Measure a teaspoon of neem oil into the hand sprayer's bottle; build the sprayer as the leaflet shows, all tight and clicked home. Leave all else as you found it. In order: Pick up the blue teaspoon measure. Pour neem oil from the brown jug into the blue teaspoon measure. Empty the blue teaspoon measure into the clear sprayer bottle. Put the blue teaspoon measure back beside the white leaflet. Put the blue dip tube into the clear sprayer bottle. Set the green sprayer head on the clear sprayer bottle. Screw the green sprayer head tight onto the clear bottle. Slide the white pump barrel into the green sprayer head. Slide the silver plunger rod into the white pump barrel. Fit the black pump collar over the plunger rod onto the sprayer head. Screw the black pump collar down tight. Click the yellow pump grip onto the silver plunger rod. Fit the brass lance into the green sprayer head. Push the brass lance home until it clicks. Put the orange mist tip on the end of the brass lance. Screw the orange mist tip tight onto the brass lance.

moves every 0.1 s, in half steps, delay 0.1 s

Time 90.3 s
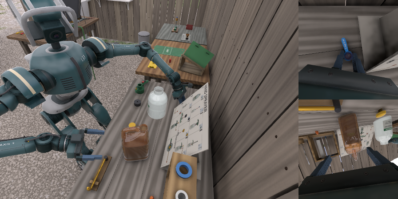C542 R453649337596524515484500599110e333614302 L565686438541586471444499417026e492615503

hold
hold
R497496500499500507500
R494492500498502514500 L500500500500500500510
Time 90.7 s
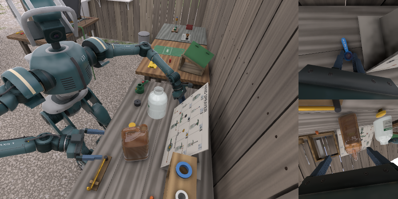C542 R453649337596524515484500599110e333614302 L565686438541586471444499417026e492615503

R493488502498502520500 L500500500500500500505
R492490500500502524500
R490490502500500524500
R489488503500502527500 L500500500500500500507
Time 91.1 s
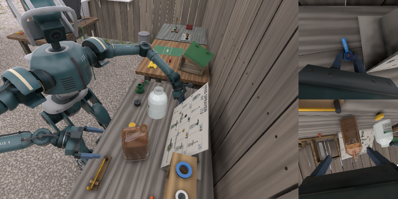C542 R452647337592537514486499599110e333611302 L565686438541586471444499417031e492615503

R486484503506508535500 L499498501
R480480506515514546500 L499494501
R478480507527522547500 L496484504
R480480506536532544500 L492472506
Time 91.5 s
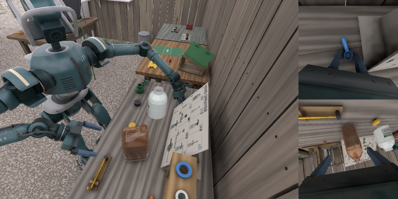C542 R449643338581558511492492599110e335608301 L565685438541586472444499417038e491615504

R483482504538542538500 L482454511
R486484503538548535500e539474490 L475442515500500500504
R487486502538550532500e539470493 L467430521
R487484502535552533500 L459424527501500501506
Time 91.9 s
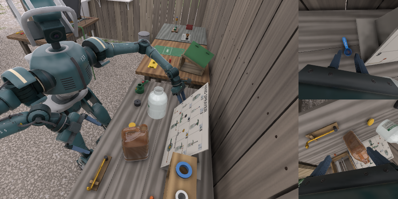C542 R445640339564576509525469592110e343605299 L561677440542586471444499417042e489612509

R485486502532556533500 L445420531505496507500
R485484502530558530500 L433418531506492511506
R487484502527558530500 L419418534509490514500
R487484502524558530500 L405424538511486518500
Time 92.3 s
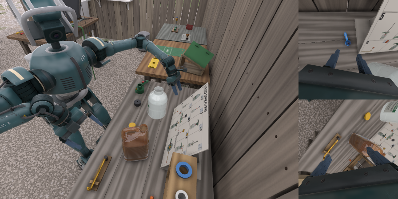C542 R442636339548588506565460564110e351600297 L551660446540588475447499415054e483606519

R486484503521560530500 L394430538511484521500
R485484502518562528500e535470503 L388438538511484521500
R486484501515562528500 L388450538511486521500
R486482501512564528500 L390462540511486521500
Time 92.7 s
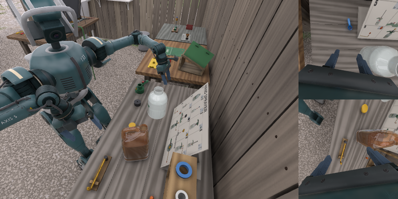C542 R439633339532595504590468530110e360595297 L533646453532593483455499411054e476604526

R485484502510564528500 L407478533509486519500
R485482502507566528500 L420490527506488517500
R486482503505566524500 L444500519505492513500
R489480503502566518500e522472509 L464506513503496508500
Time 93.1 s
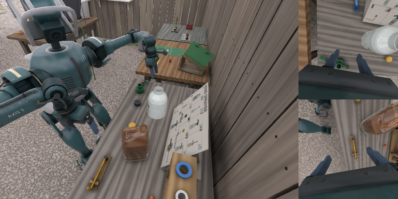C542 R436629340511599501597489476110e367590298 L510639460520598492466500406054e471604532

R487480502501568514500e510470509 L480506506
R489480503502570510500
R489480503502570504500
R490480502500570503500
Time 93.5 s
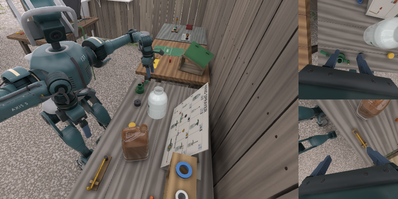C542 R433626340502600499579498438110e370584300 L505640462517598494467500405054e469604533

R492482503501564501500
R494484503500556500500
R496488502500542500500
R496492502500528500500
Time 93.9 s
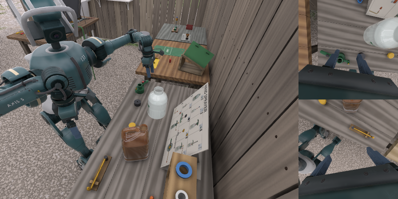C542 R431621341500600500537500407110e369582301 L505640462517598494467500406054e469604533

R497496500500516500500
Re497492503
hold
hold
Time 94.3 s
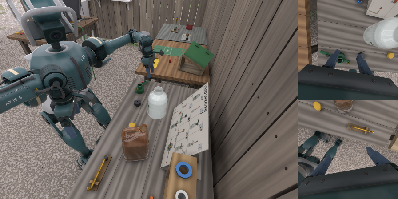C542 R431620341500600500523500403110e368581301 L505640462517598494467500406054e469604533

hold
R500494500 L500494500
R500482500e500482500 L500482500e501480499
R500468500e500466500 L500468500e500464500
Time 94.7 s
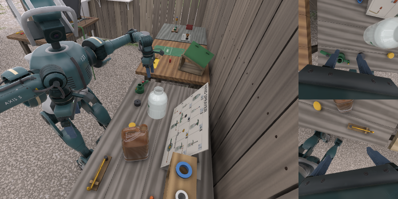C542 R431620341500600500524500403110e368580301 L505640462517598494467500406054e470604533

R500456500e500456500 L500456500e500452500
R500448500e501454501 L500448500e501454499
R500444500e501452501 L500444500e503454497
R500450500e501452501 L500452500e501454499
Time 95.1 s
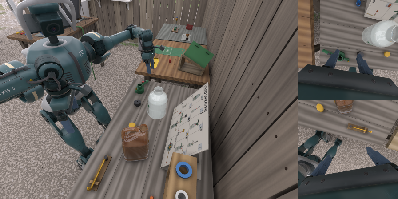C542 R431611341500600500524500403110e368572301 L505631462517598494467500406054e470596533

R500454500e501454501 L500454500e501452499
R500456500e501456501 L500456500e501454499
R500458500e500458500 L500456500e501458499
R500460500e500458500 L500460500e501458499
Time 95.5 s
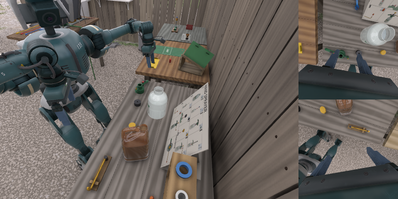C542 R431601341500600500524500403110e368562302 L505621462517598494467500406054e470586533

R500460500e500458500 L500460500e500456500
R500458500e500458500 L500458500e500456500
R500458500e500458500 L500458500e501458499
R500462500e500458500 L500462500e500460500
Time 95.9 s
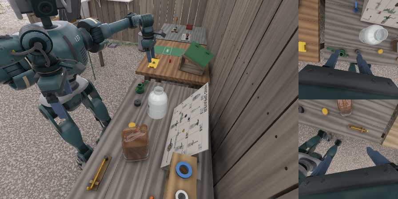C542 R431592341500600500524500403110e368554302 L505612462517598494467500406054e470577533

R500472500e500462497 L500472500e499460501
Re499478499 L500486500
hold
hold
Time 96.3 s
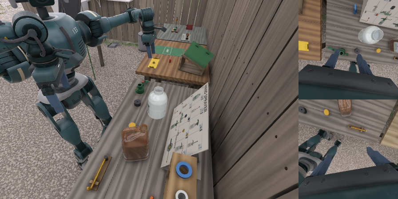C542 R431586341500600500524500403110e368546301 L505606462517598494467500406054e469570533

hold
hold
R500498500
B502499508
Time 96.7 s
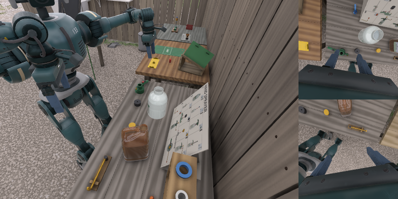C542 R431586341500600500524500403110e368547301 L505606462517598494467500406054e469570533

B506496523
B511493541
B515491555
B517490564
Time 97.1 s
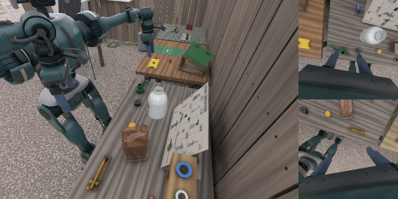C542 R437586342500600500529500404110e377546298 L504606467517598495473500404054e464570536

B517489564
B516490558
B512493544
B508496528
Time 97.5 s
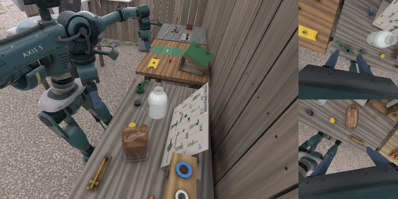C542 R456586346500600500546500411110e405546293 L499606481518598498491500400054e448570542

hold
hold
hold
hold
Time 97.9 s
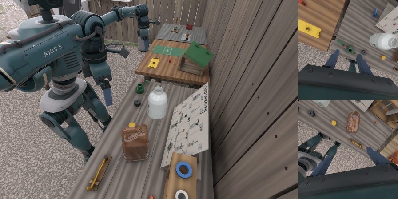C542 R461586348500600500550500414110e413546292 L498606485518598499496500400054e444570543

hold
R508504488501504499491
R519506474503510494484
R539512457504516493500
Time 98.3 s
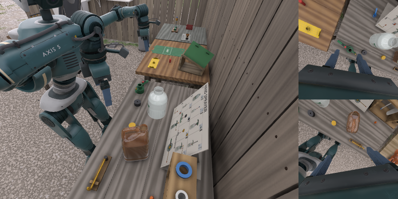C542 R462586347501600500550500413107e412547292 L498606485518598499495500400054e444570543

R562518445505522488488
R585524437505528486500
R602528431505532483492e510516498
R610534430504532481500e523512505
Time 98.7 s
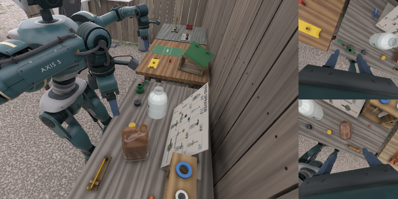C542 R474590337509600503536500407086e411551290 L498606485518598499495500400054e444570543

R612538432504532481500e527514506
R615544435502532480500e537518510
R615548437502532480500e546518515
R611552442499532480500e549520518
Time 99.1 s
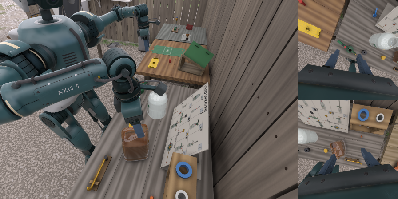C542 R497597323521598503513500401078e417554291 L498606485518598499496500400054e444570543

R607554446498530482500e550522522
R599558452498528482500e553524525
R589560460498526482500
R572554469498522485500
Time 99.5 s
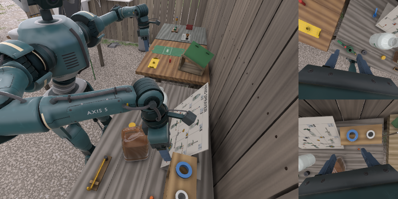C542 R519609312533594497492500400078e428559296 L498606485518598499496500400054e444570543

R556546478497518489500
R539532487497514492500
R525522493498508493500
R513510495
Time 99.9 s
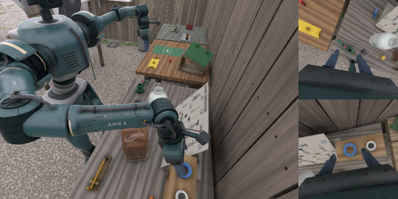C542 R532619306540591491478500402078e435564300 L498606485518598499496500400054e444570543

hold
R500500500500502500500
hold
R500500503500500500500
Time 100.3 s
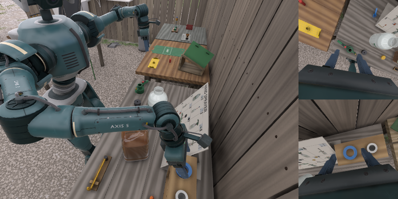C542 R533620306541591490477500403078e436565301 L498606485518598499496500400054e444570543

hold
R500498500
R501504499
R503510497
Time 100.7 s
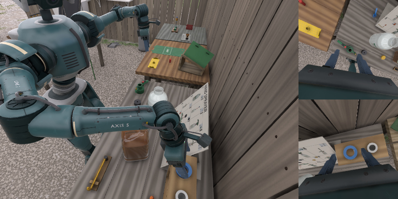C542 R533620306541591490477500403078e436565301 L498606485518598499496500400054e444570543

R504522496
R505534494
R505540494
R504538496
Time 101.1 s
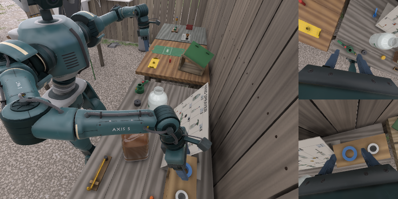C542 R534624305541591490477500403078e437567301 L498606485518598499496500400054e444570543

R503530497
R501520499
R500510500
R500504500
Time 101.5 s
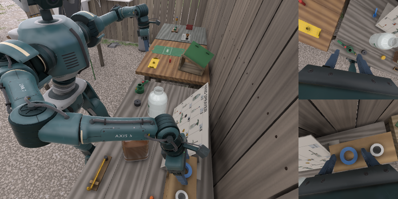C542 R535631305541591490477500403078e438571302 L498606485518598499496500400054e444570543

Re501496501
R500500500500500500497
R500500500500500500496
hold
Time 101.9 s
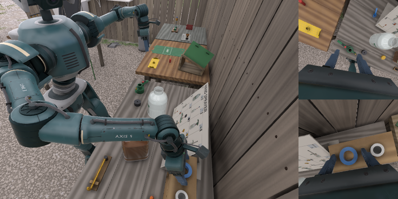C542 R535631304541591490477500403075e438570302 L498606485518598499496500400054e444571543

R500498500500500500497
hold
R500500500500500500497
hold
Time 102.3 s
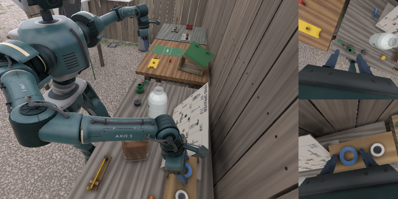C542 R535631305541591490477500403071e438570302 L498606485518598499496500400054e444571543

R500500500500500500497
hold
R500500500500500500497
hold
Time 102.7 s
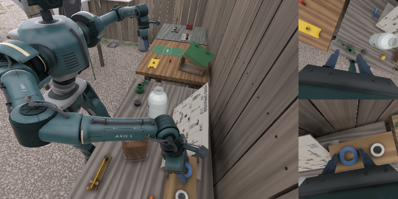C542 R535631305541591490477500403065e438570302 L498606485518598499496500400054e444571543

R500500500500500500497
hold
R500500500500500500497
hold
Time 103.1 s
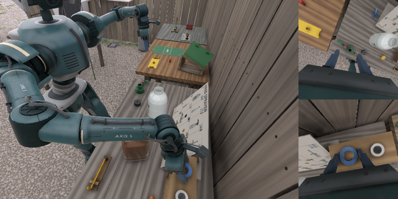C542 R535631305541591490477500403059e438570302 L498606485518598499496500400054e444571543

R500500500500500500497
hold
hold
hold
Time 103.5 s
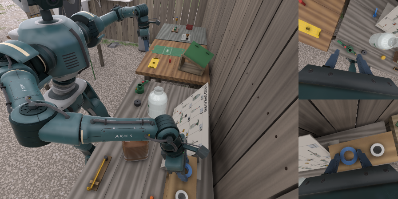C542 R535631305541591490477500403054e438570302 L498606485518598499496500400054e444571543

hold
R500494500
R500484500
R500466500
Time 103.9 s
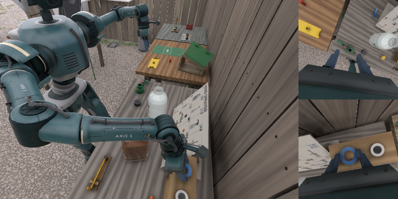C542 R535631305541591490477500403054e438570302 L498606485518598499496500400054e444571543

R500448500
R500424500e494466500
R500406500e499456504
R500396500e500452508
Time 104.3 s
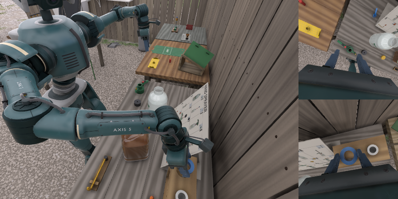C542 R535620305541591490477500403054e437566302 L498606485518598499496500400054e444570543

R500392500
R500386500
R502388504
R499396518500496500500
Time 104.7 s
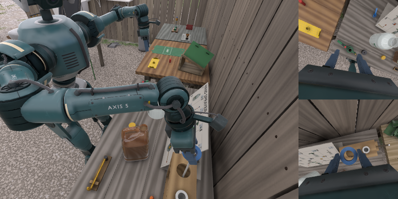C542 R535598304541591490477500403054e437556304 L498606485518598499496500400054e444570543

R496406537500490500500e502456521
R491422565500482500500e498460517
R487436591500476500500e499466516
R485454614500472500500e501476514
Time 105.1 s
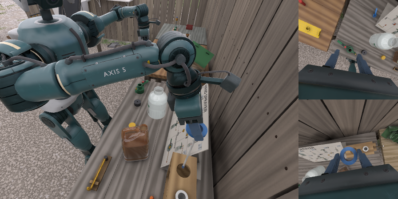C542 R533578312542591493484500401054e438547308 L498606485518598499496500400054e444570543

R482464628501468499500e503480514
R480474637500466500500e506480520
R480480637501468501500e512482525
R480484637501468501500e518484530
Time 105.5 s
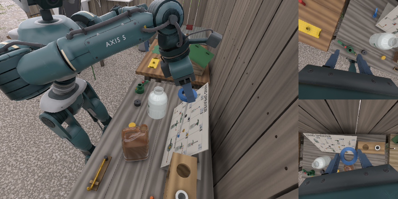C542 R529570338543590502506500400054e438543311 L498606485518598499496500400054e444570543

R479488638500466500500e523490534
R480492637501466499500e527490541
R480496639503466500500e527490547
R480502637500466500500e529492551
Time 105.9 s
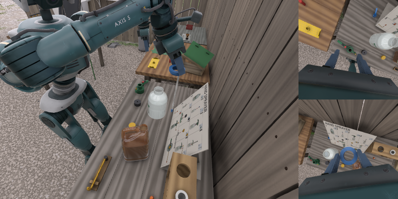C542 R525567366541591512529500404054e443540319 L498606485518598499496500400054e444570543

R479508635500466500500e531496555
R479516635500468500500e531502558
R480524625500470500500e531508558
R482536614500470500500e529512554
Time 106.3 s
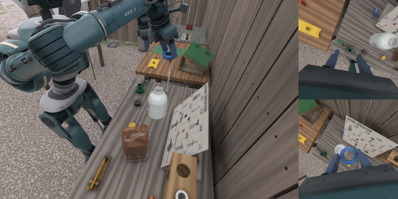C542 R520569395536591521551500414054e449539331 L498606485518598499496500400054e444570543

R484544600503472500500
R488548581503476500500
R490544558500482500500
R493534537500486500500
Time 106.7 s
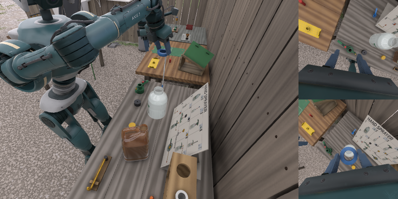C542 R516577416531591529567500426054e455543341 L498606485518598499496500400054e444570543

R495524520500492500500
R498514509501496499500
hold
hold
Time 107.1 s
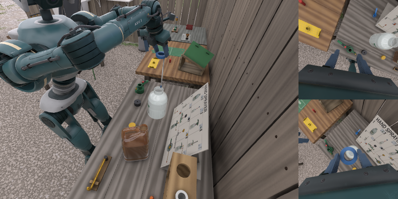C542 R515583422529590531572500431054e457546343 L498606485518598499495500400054e444570543

hold
R500500500
R500502500
R497506500499500501500
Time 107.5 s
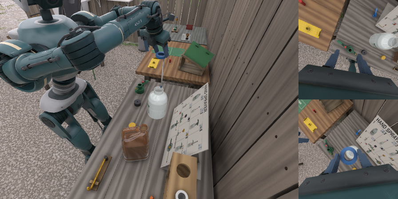C542 R515583422530590531572500431054e457546343 L498606485518598499496500400054e444570543

R497508500
R497510500
R497510500
R497510500
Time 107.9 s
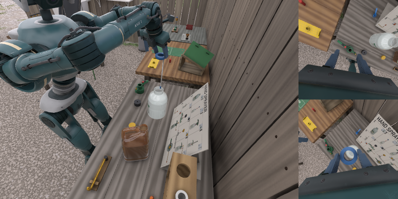C542 R515585422529591531572500431054e457546343 L498606485518598499496500400054e444570543

R500510500
R500510500
R500512500
R500512500
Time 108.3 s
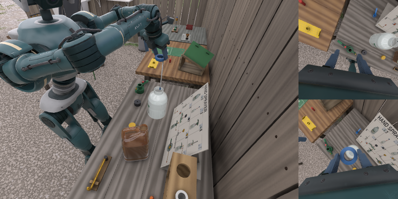C542 R514587422529591530572500431054e457547342 L498606485518598499496500400054e444570543

R500510500
R500508500
R500508500
hold
